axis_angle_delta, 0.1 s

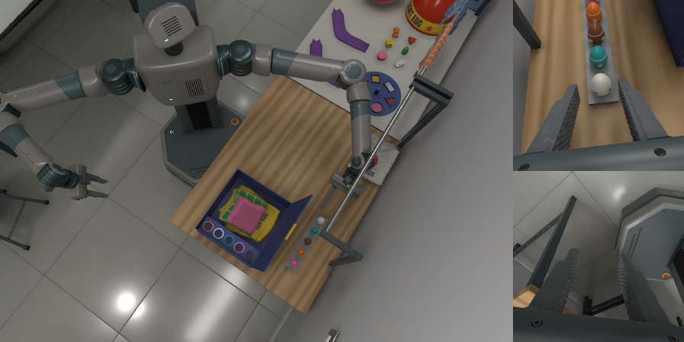R 419 -407 114, 0 34 -94, -100 1 0, 51. L 674 502 93, 51 -49 -71, -69 -72 0, 50. Base. Camera 907 132 1586, -29 7 -95, 18 98 1

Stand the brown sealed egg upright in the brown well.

right position: 0.0 0.0 0.0; rotation: 0.23 -0.46 0.85 0.1
left position: 0.6 -0.7 0.0
base: 0.0 0.0 0.0
